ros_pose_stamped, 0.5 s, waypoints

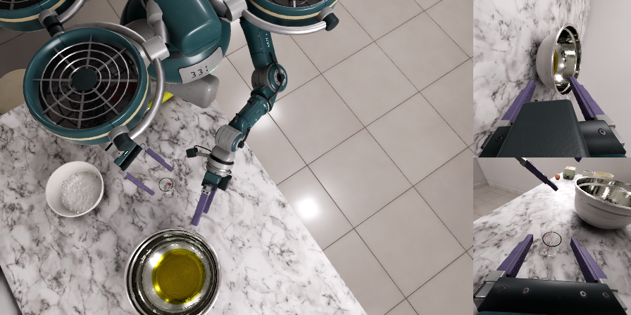R 251 -247 832, 83 33 -45, 37 -93 0, 78. L 420 -200 909, 44 -69 -57, 30 -49 82, 72. Camera 591 -203 1902, -24 17 -96, 55 84 1
right_pose: {position: {x: 0.2513, y: -0.2474, z: 0.8321}, orientation: {x: -0.837, y: -0.161, z: -0.513, w: 0.100}}
right_gripper: {position: 0.0784}
left_pose: {position: {x: 0.4204, y: -0.1996, z: 0.9095}, orientation: {x: 0.852, y: 0.246, z: 0.130, w: 0.443}}
left_gripper: {position: 0.0718}

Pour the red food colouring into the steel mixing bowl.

right_pose: {position: {x: 0.2387, y: -0.2479, z: 0.9015}, orientation: {x: -0.779, y: -0.220, z: -0.564, w: 0.161}}
left_pose: {position: {x: 0.3837, y: -0.1421, z: 0.9493}, orientation: {x: 0.852, y: 0.246, z: 0.127, w: 0.445}}
left_gripper: {position: 0.0800}
